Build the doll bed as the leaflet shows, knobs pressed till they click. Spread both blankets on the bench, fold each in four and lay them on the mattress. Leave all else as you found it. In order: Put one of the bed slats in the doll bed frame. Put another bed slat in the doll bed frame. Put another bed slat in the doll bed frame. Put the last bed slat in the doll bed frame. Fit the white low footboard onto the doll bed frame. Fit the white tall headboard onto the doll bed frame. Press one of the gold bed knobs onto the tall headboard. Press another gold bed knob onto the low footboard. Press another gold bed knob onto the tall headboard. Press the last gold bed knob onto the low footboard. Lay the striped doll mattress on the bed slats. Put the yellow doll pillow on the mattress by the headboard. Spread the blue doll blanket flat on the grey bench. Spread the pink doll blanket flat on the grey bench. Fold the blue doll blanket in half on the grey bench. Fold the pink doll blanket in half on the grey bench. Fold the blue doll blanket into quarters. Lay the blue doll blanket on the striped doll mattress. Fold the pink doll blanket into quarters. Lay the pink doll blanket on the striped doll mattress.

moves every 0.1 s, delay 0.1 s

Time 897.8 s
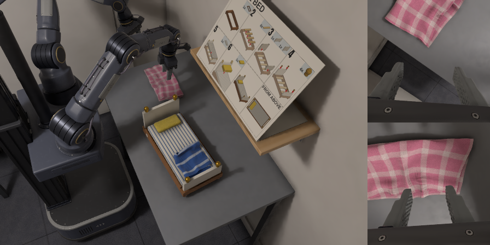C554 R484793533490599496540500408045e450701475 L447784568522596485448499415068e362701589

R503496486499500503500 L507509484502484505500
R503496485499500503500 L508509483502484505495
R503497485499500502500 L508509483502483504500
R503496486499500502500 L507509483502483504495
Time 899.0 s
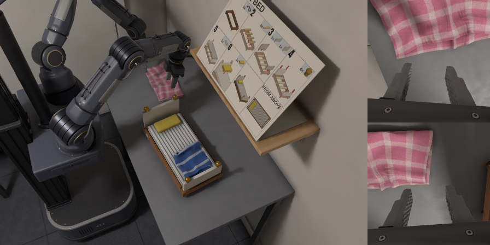C554 R489789517480598492540500408045e455699466 L458798548506600501516500401046e396703580

R503497486499500502500 L511515479499484504500
R503497487499500502500 L510514481500485503500
R502498489499500502500 L507511485500489502500
R501498493 L505506489499493501500
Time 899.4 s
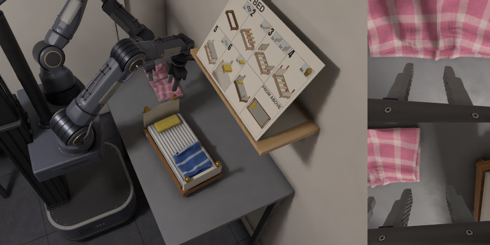C554 R490788511477597490540500408045e456698463 L463804540501600501537500407041e406707576

L502502495499496500500
hold
hold
hold
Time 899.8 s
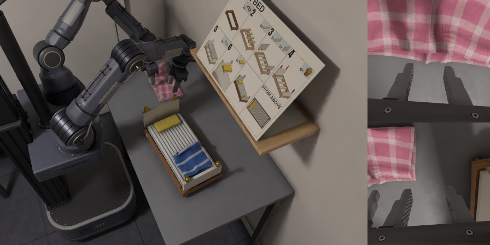C554 R490788510476597490540500408045e456698463 L464806538500600500542500409041e407707575

hold
L500502500
L501505500
L501509501
L501511502e506511503
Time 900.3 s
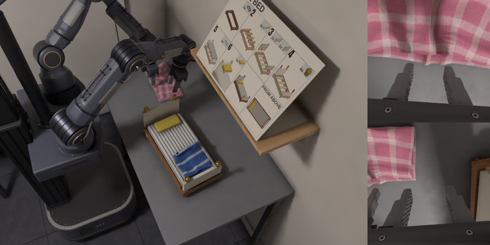C554 R490788510476597490540500408045e456698463 L464807538500600500541500409041e408708576

L501513503
R500499499 L501513502
L501511501
L500509499
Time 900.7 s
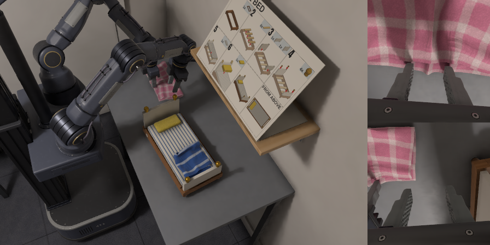C554 R491788510476597490540500408045e456698463 L465813539500600500541500409041e410712577

L500507499
L500504499500500500497
L499502500
L499502500
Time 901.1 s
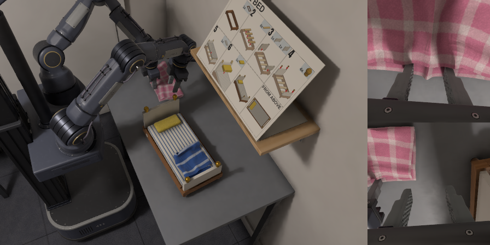C554 R491788510476597490540500408045e456698463 L465815539500600500541500409041e411713577

R499500499 L499502500500500500508
hold
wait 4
L499502500500500500494
hold
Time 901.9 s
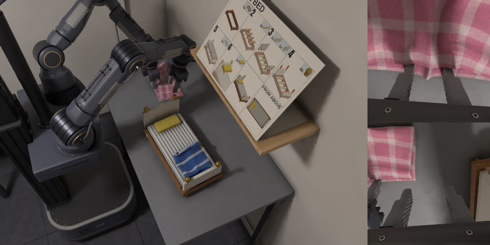C554 R490788510476597490540500408045e456698463 L465815539500600500541500409039e411713576

hold
hold
hold
hold
L499502499500500500495
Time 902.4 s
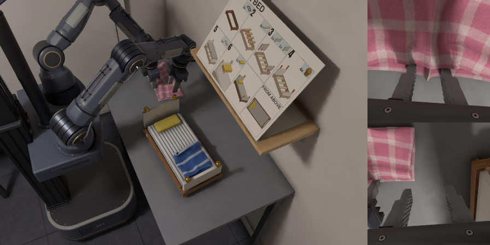C554 R490788510476597490540500408045e456698463 L465815539500600500541500409033e411713576

hold
hold
hold
L499502500500500500495
hold
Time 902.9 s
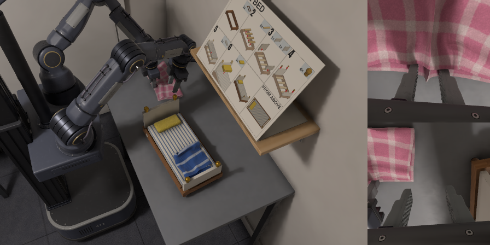C554 R490788510476597490540500408045e456698463 L465815539500600500541500409028e411713576

hold
hold
L498502500500500500495
hold
hold
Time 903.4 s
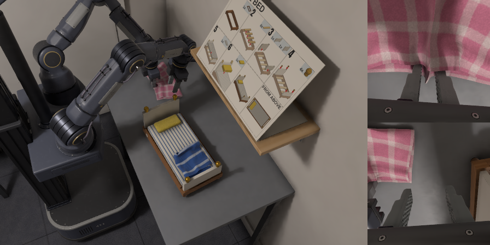C554 R491788510476597490540500408045e456698463 L465815539501600500541500409019e411713576

hold
L499502499500500501494
hold
hold
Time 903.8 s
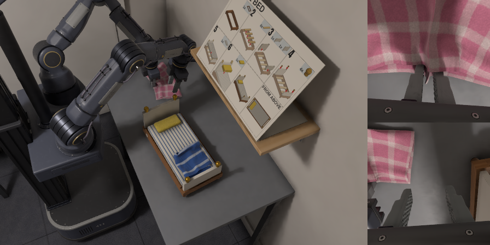C554 R490788510476597490540500408045e456698463 L465815539500600500541500409013e411713576

L498502500
L498502500500500500497
L498502500500500500506
hold
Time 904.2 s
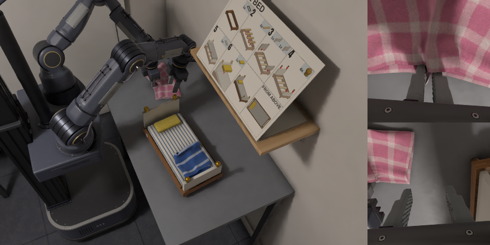C554 R490788510476597490540500408045e456698463 L465815539500600500541500409009e411713576

hold
L499502500500500500495
hold
hold
hold
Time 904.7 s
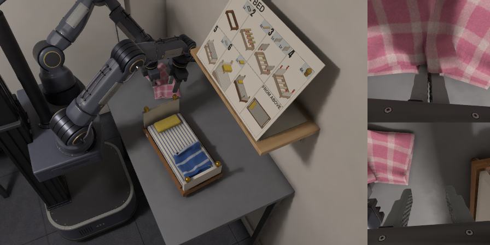C554 R490788510476597490540500408045e456698463 L465815539500600500541500409003e411713576

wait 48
L498500499500500499500
L497497499501500498500
L494491498502500496500
L492486496503500494500
L489483495504500491500
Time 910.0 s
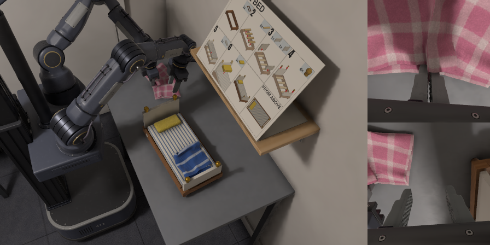C554 R491788510476597490540500408045e456698463 L464814539503600502542500409003e410711576

L487483494504500490500
L486483493504500489500e483477493
L485484493504500490500e484479492
L485484493505500490500e485479490
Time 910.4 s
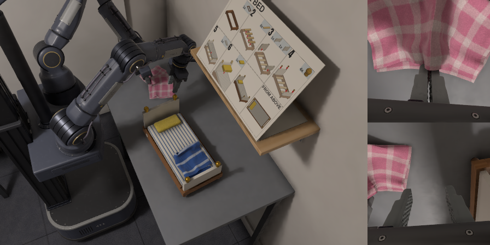C554 R490788510476597490540500408045e456698463 L459806536518598508542500409003e401699572

L486485494505500490500
L489489495504500492500
L493493497502500496500
L497496498501500498500
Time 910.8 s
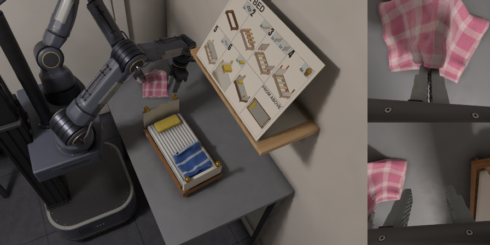C554 R490788510476597490540500408045e456698463 L454801534530595513541500409003e397693568

hold
hold
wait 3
L499500500
hold
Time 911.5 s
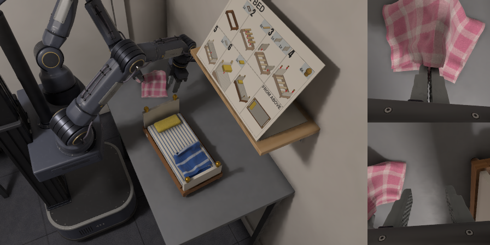C554 R490788510476597490540500408045e456698463 L454801534531594514541500409003e397692568

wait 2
R496499504499500501500
R493498510499500502504
R488497520499500503500
R483496527498500504508
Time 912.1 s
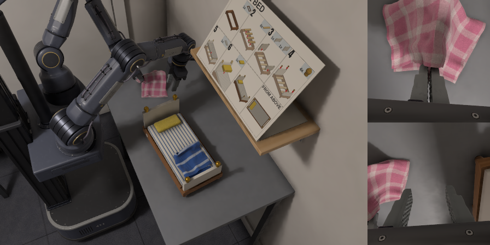C554 R488788514474596489540500408045e456700466 L454801534531594514541500409003e397692568

R480497532498500505500
R478497534498500506500
R478499533498500506500
R476501532498499506500
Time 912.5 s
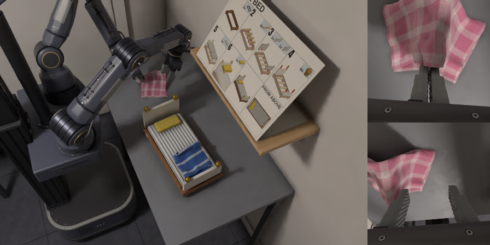C554 R481787526467593486540500408053e455705474 L454801534531594514541500409003e397692568

R476504530498499505500
R476505527498499504500
R482505519499499503500
R488503512500500502500
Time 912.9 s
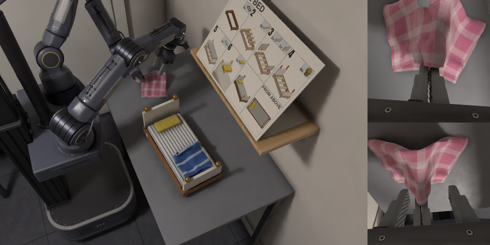C554 R471788538462591482541499409053e453714484 L454801534531594514541500409003e397692568

R494501505500500502500
hold
hold
R500499499
